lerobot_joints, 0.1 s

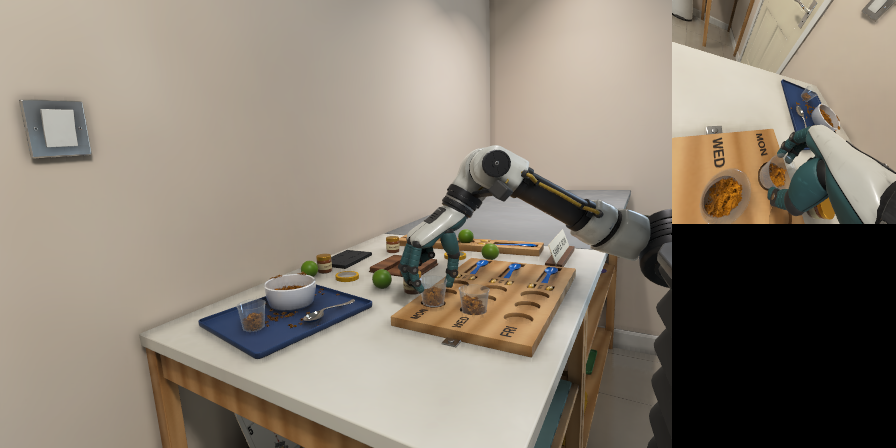R joints 11 29 118 46 -87 -17, 458 -273 58, 0 0 -100, 82 58 0, 41, tips 15 17 124, 24 73 125, 6 74 125, -10 43 56, -22 42 51. Torso joints 334. Base. Camera 262 448 316, 46 -87 -18, -89 -46 -7
{"j1.pos": 11.2, "j2.pos": 29.0, "j3.pos": 118.0, "j4.pos": 46.2, "j5.pos": -87.2, "j6.pos": -16.6, "grip.pos": 43, "thumb_x.pos": 14.7, "thumb_y.pos": 17.2, "thumb_z.pos": 124.4, "index_x.pos": 23.9, "index_y.pos": 73.4, "index_z.pos": 125.5, "middle_x.pos": 5.7, "middle_y.pos": 73.5, "middle_z.pos": 125.4, "ring_x.pos": -10.2, "ring_y.pos": 42.8, "ring_z.pos": 55.7, "little_x.pos": -22.0, "little_y.pos": 41.7, "little_z.pos": 51.0, "t1.pos": 334.2, "forward.pos": 0.0, "left.pos": 0.0, "turn_left.pos": 0.0}

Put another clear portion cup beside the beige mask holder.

{"j1.pos": 10.8, "j2.pos": 28.6, "j3.pos": 117.4, "j4.pos": 45.8, "j5.pos": -86.7, "j6.pos": -17.2, "grip.pos": 28, "thumb_x.pos": 15.2, "thumb_y.pos": 29.1, "thumb_z.pos": 122.5, "index_x.pos": 23.1, "index_y.pos": 67.1, "index_z.pos": 124.3, "middle_x.pos": 5.6, "middle_y.pos": 68.2, "middle_z.pos": 124.1, "ring_x.pos": -10.6, "ring_y.pos": 42.2, "ring_z.pos": 55.7, "little_x.pos": -21.5, "little_y.pos": 41.8, "little_z.pos": 51.2, "t1.pos": 334.3, "forward.pos": -0.1, "left.pos": 0.0, "turn_left.pos": 0.0}
